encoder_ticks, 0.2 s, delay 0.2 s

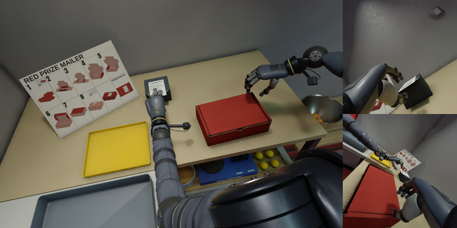R joints 36 40 -46 91 90 -45 -46, 557 -107 135, 15 33 -93, 40 85 36, 40, tips 15 18 125, 21 73 126, 4 72 126, -12 72 122, -27 70 109. L joints 20 18 -18 62 19 17 4, 712 256 92, 84 -11 -53, -53 7 -85, 35, tips 15 -21 124, 24 -71 125, 6 -70 125, -10 -40 66, -22 -39 59. Torso joints 780. Base. Camera 40 307 739, 66 -9 -75, -28 -95 -13
2460,2509,1520,3088,3069,1535,1529,40,15,18,125,21,73,126,4,72,126,-12,72,122,-27,70,109,2278,2258,1846,2750,2269,2242,2093,35,15,-21,124,24,-71,125,6,-70,125,-10,-40,66,-22,-39,59,780,0,0,2048

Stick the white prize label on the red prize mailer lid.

2465,2498,1528,3061,3107,1516,1477,24,15,26,125,21,64,126,4,62,126,-12,63,122,-27,63,109,2285,2251,1843,2727,2266,2259,2092,26,16,-28,123,23,-66,124,6,-67,124,-10,-40,66,-21,-39,59,780,0,0,2048
